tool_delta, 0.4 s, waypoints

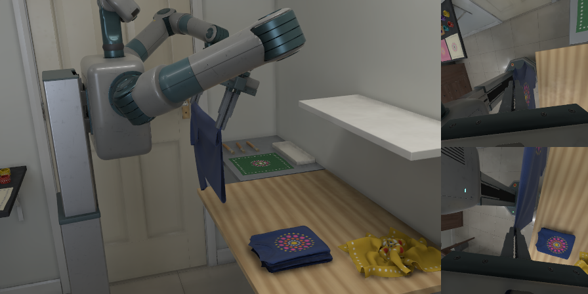R -18 368 1387, -39 92 -10, 89 40 23, 5. L -119 368 1763, -39 92 -10, 88 40 24, 3. Base. Camera 764, -1 30 95, 100 5 0

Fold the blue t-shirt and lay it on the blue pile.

R500498500501500500501 L500497500501500500497 B500500500
